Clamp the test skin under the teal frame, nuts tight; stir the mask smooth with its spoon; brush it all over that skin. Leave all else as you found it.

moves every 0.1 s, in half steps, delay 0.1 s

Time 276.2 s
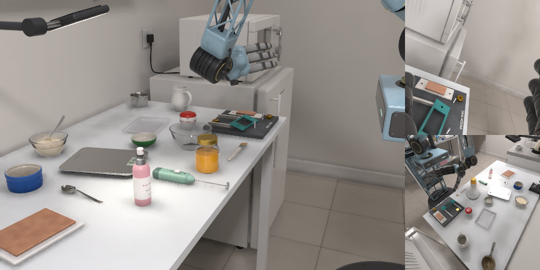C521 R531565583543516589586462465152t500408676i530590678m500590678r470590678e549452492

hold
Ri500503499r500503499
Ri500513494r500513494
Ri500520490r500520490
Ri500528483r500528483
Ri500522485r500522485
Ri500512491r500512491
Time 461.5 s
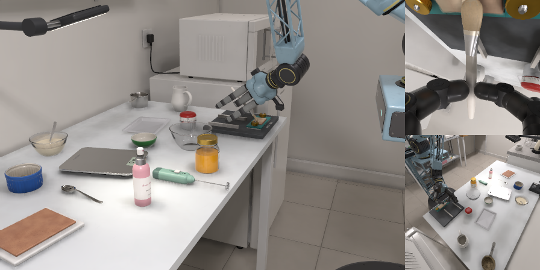C521 R532602608450554568433526430005t500484659i530594676m500512660r470595676e546458521

R497500501
R501500510501500503500
R505500519
R509500528501500503500
R512500535501500503500
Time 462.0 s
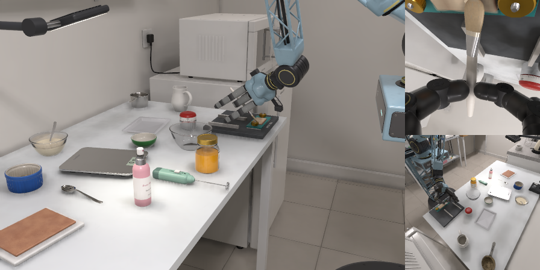C521 R532603608450553568433525430005t500484659i530594676m500512660r470595676e545459521

R514500536
R513500533502500501500
R511500529
R508500523501500503500
R504498516
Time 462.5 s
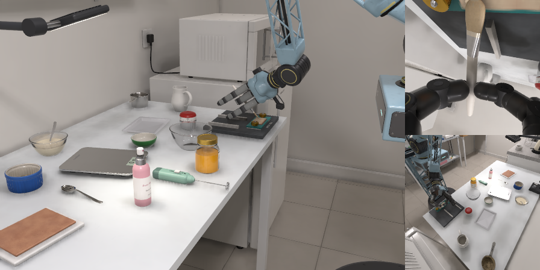C521 R535603618449552568432525431005t500484659i530594676m500512660r470595676e545461529

R500500504
R494500494502500501500
R489500482
R486500476501500503500
R483500469
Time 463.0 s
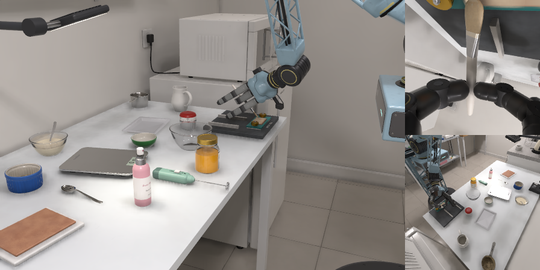C521 R534602618448551569432524431004t500484659i530594676m500511660r470595676e545462529

R481500468
R481500468502500501500
R484500472e496498479
R489500480501500503500
R493498489
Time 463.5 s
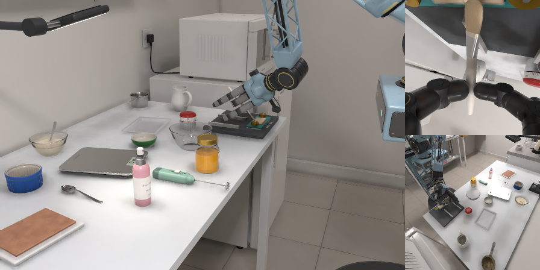C521 R530602610448550569432524431004t500484659i530594676m500511660r470595676e543462522

R497494494
R499484497
R502474501
R500466500
R500458500
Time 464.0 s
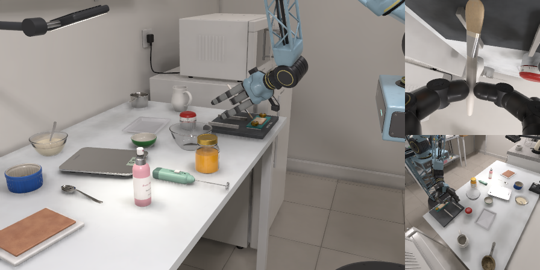C521 R529600608447549569431523431004t500484659i530594676m500511660r470595676e546458520

R500456500
R500470500
hold
hold
hold
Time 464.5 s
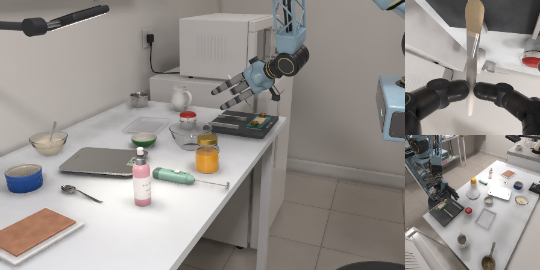C521 R529591608447549569432523431004t500484659i530594676m500511660r470595676e552450518

R496512463499480474500m500485491
R493526424498460448500t500510493m500487492
R492530403499448437500m500488493
R491532404498446439500t500509494m500489494
R490530406495442441500m500490494
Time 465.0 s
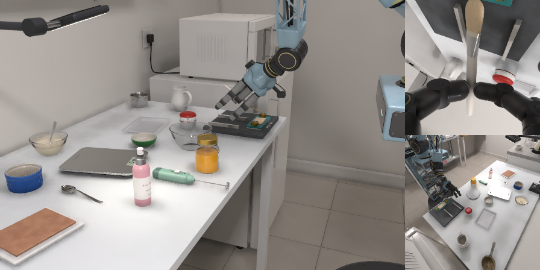C521 R528596595449565557459540418004t500484659i530594676m500511660r470595676e556445509

R490528406493438445500
R490526406491436451500t500505498m500494497
R490524411488438456500
R492516430490448466500m500494498
R495512453491460479500t500505498
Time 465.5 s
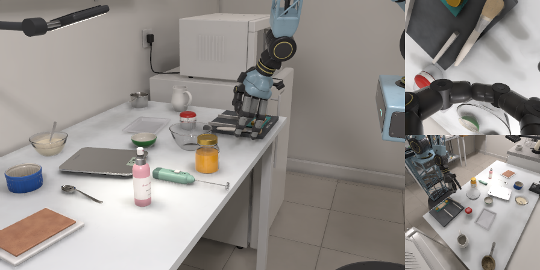C521 R526604570462588528528540413000t500488657i530594676m500507657r470595676e566437507

R493512461492468486500
R494512462492470486500m500493497e527492557
R496512463492472486500t500502499i500494503m500497499r500493503e526494559
R497510473494480490500t500501500i500502500m500500501r500501500e521498552
Rt500500499i500508496r500508496e511500532
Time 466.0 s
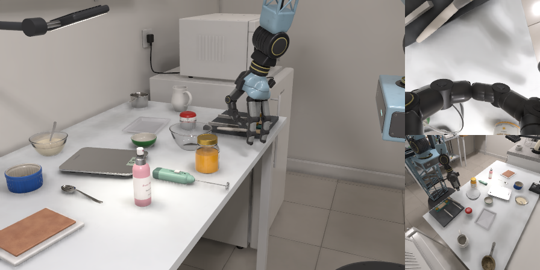C521 R525607559470594514558530424000t500488657i530594676m500507658r470595676e573433519

Rt500500499i500513494r500513493
R501502498497500501500i500512494r500512493
R500502500i500509495m500499499r500509495
Ri500506497r500506497
Ri500504498
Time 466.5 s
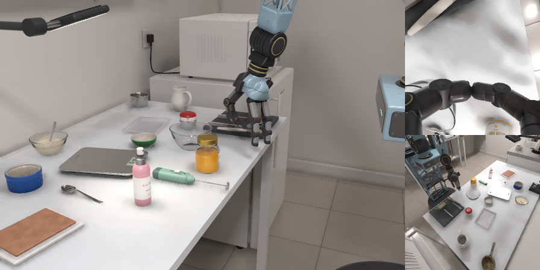C521 R525608557472595510563526427000t500487657i530606671m500508659r470606670e575433524

R500500500500502500500r500502499
R501502505498508499500t500498500i500504497m500504500r500505497
R504502514498512496500t500491501i500510492m500511501r500511492
R504504516498516496500t500488502i500512491m500514501r500514489
R504502516498516496500t500490500i500511491m500511501
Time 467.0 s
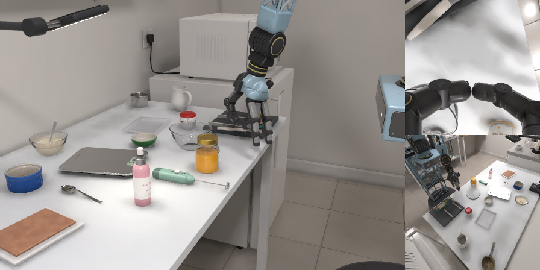C521 R525608558474596511560525424003t500485657i530613666m500511659r470614666e577433528

R502504513498516496500
R503502518497516498500e531506569
R504504516495516497500t500499500e530508564
R504502521496520495500e525510556
R505506531495536493500e520514558
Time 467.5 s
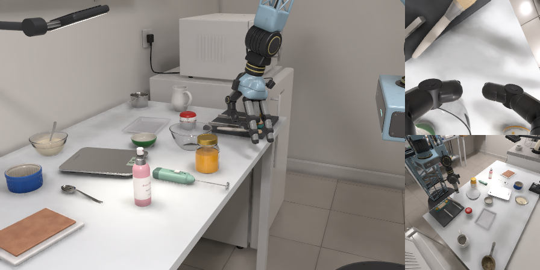C521 R526609562478597512548521415024t500475657i530624657m500522660r470624657e583434541

R509508544493550492500e516520560
R513510554493560489500e507522552
R513512556494564487500
R511512560496566486500
R511514560498564487500
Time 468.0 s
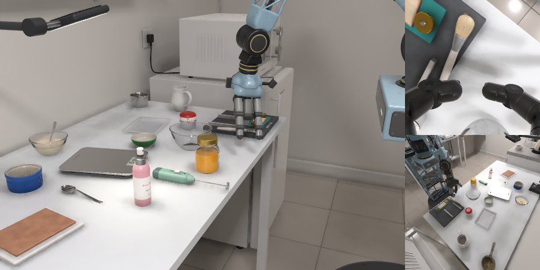C521 R529611574492599513507514401024t500475658i530624657m500522660r470624657e585439555

R509508540501544491500
R504504516
hold
hold
R498518499501500498500
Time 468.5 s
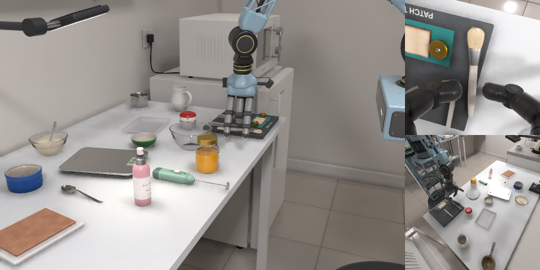C521 R531613583503599513476514404024t500475658i530624657m500522660r470625657e583443559

R496534500
R497540501
R499532502
R500522500
R498516499
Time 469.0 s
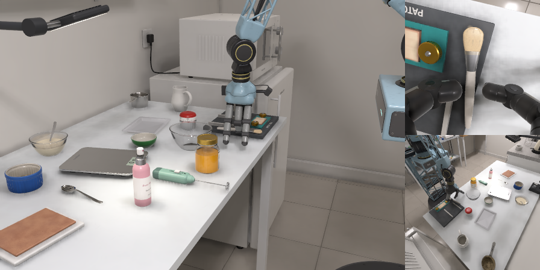C521 R530620583504599513476514404024t500475658i530624657m500522660r470625657e577448560

R500508500
hold
hold
hold
R500500500500502500500t500504500m500497500
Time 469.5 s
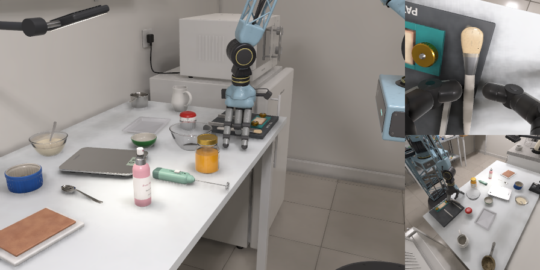C521 R530623583504599514476514404024t500475658i530624657m500522660r470625657e575449560

Rt500506500m500495500
hold
Rt500504500m500495500
R500502500t500503500m500495500
Rt500503500m500495500
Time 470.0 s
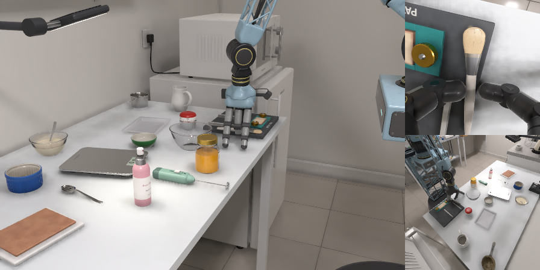C521 R530623583504599513475514404014t500480658i530624657m500517660r470625657e575449560

Rt500498500m500495500
R500498500502498501500t500500499i500499501m500498498r500499501
R500496500t500502498i500494505m500494496r500494505
R502492501500500500500t500505497i500493506m500491494r500493506
R502486501t500506497i500492506m500491495r500492506
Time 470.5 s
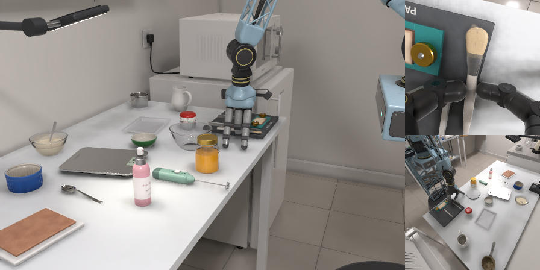C521 R530623583504599514476515404010t500481657i530623658m500514660r470623658e574449559

R500482500i500492506r500492506
R498478499i500492506r500492506
R500472500t500505498i500492505m500494498r500492505
R500470500t500503499i500492505m500497500r500492505
R501470498t500502499i500492505m500498500r500492505
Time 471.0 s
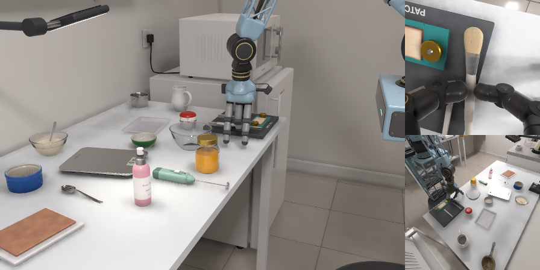C521 R530617583504599514476514404006t500482657i530611668m500511658r470611668e578446559

R500480500i500492505r500492505
Rt500503499i500495503m500496499r500495503
Ri500498501r500498501
hold
R502500497500496500500
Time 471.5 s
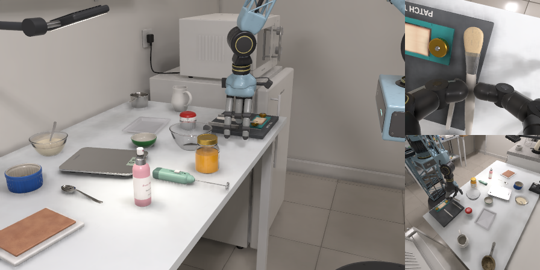C521 R530613583504599514476514404006t500483658i530601673m500511659r470601673e581443558

R505502480498478499500
R509504461497460498500
R508504451495450497500m500496498
R506502450494448499500t500504498i500498501m500495498r500498501
R503504451496448500500i500496502m500494497r500496502
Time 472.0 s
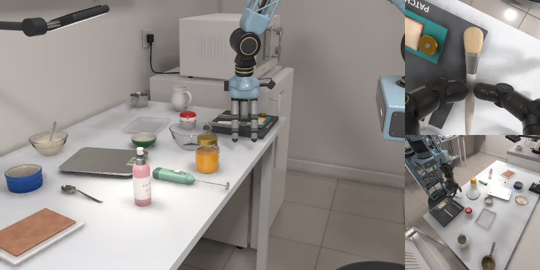C521 R531614576502599513500513401005t500483658i530602673m500511660r470602673e583442558

R501504450496448500500t500505497i500495502m500493496r500495502
R496506451496448500500t500506497i500496502m500492496r500495502
R495506453496448500500t500507496i500497501m500491495
R490506453496448500500i500498501
R487508451497448501500r500499501
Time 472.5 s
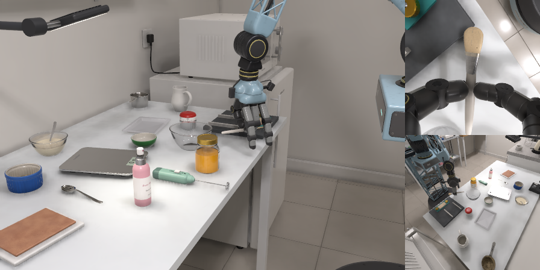C521 R531615563497600509547509412005t500483658i530596675m500511660r470596675e584442559

R485510454497448501500
R485510454497448501500
R485514461499454502500
R485520466499460502500
R487524471499468502500
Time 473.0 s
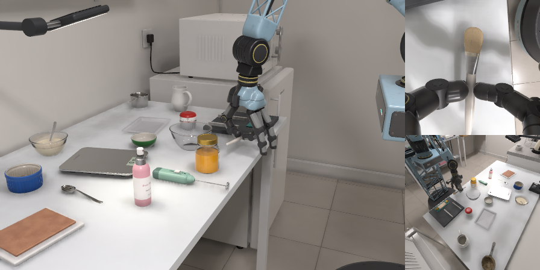C521 R527618551494600505582508443005t500483658i530595676m500511660r470595676e581445560

R490526481499476502500e475522507
R495528488500486500500e475522504
R498528496500494500500e475520499
R498524499t500506497i500499500m500492496r500499500e477516496
R498516499t500504498m500495498e484510495
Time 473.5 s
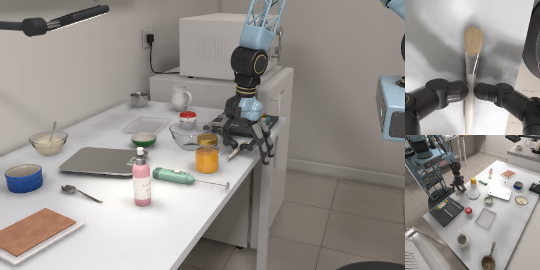C521 R525625546492600503591508459005t500483658i530595676m500511660r470595676e575450561

R500510500i500502499m500496498r500503499
Ri500504498m500495498r500504498
Rt500504498i500502499m500494497r500502499
Rt500505498m500492497r500499500
Rt500504499i500499501m500494498
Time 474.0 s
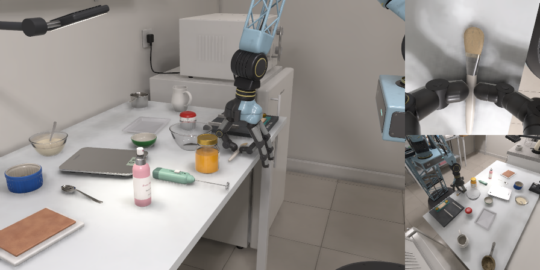C521 R525627546492600503591509460005t500483657i530597675m500512659r470597675e573451560

Rt500501500m500498500r500501500
Rt500499500i500501500m500501500r500501500
Ri500500499
Rt500499500m500501500
Rt500498500m500501500
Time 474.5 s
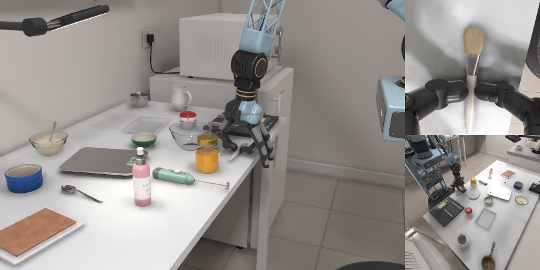C521 R525627546492600503591509460006t500483657i530597675m500512659r470597675e573451560

R500500500t500496501i500501500m500504501
R500492500t500492500i500509496m500510501r500509495
R500480500t500489501i500517491m500514502r500517490
R502458501t500493500i500520488m500510501r500516490
R502438501t500497501i500518488m500504501r500516489
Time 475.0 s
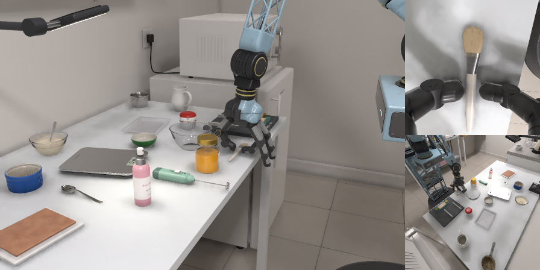C521 R525625546492600503591509460022t500476657i530604671m500521659r470605672e574450561

R501420498i500512491r500513490
R501410498i500507494m500499500
R500406500r500505495
R500412500i500503497
R500446500
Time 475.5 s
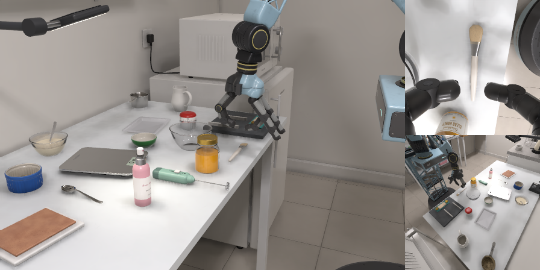C521 R525604546492600504591509459029t500473658i530622660m500525660r470623658e592439560

Rr500502499
hold
hold
R501498498r500499501
hold
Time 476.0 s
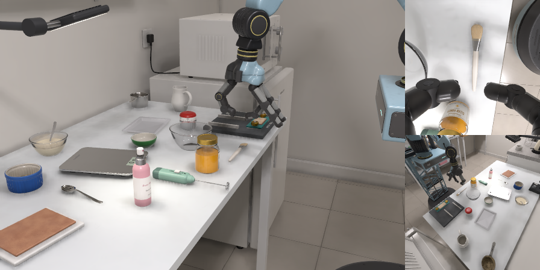C521 R525598546492600504591509459029t500473658i530622660m500525660r470626656e598436559

R500500500
hold
hold
hold
hold
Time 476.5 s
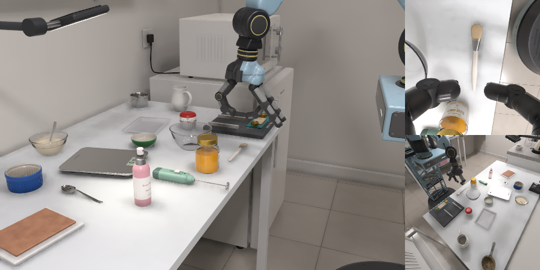C521 R525598546492600504591509459029t500473658i530622660m500525660r470625657e598436559

hold
hold
hold
hold
hold
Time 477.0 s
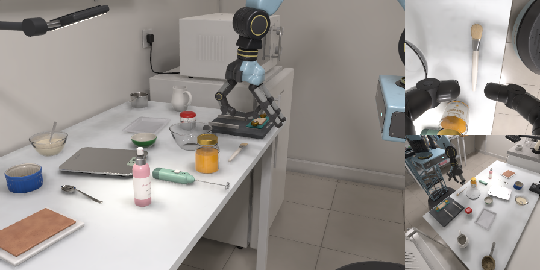C521 R525598546492600504591509459029t500473658i530622660m500525660r470625657e598436559

hold
hold
hold
hold
hold
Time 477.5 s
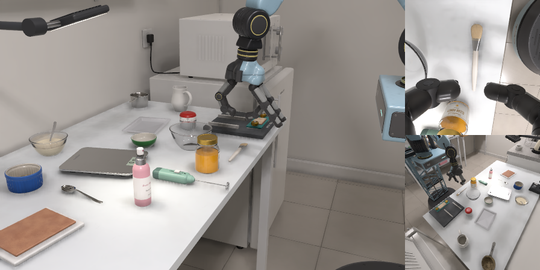C521 R525598546492600504591509459029t500473658i530622660m500525660r470625657e598436559

done
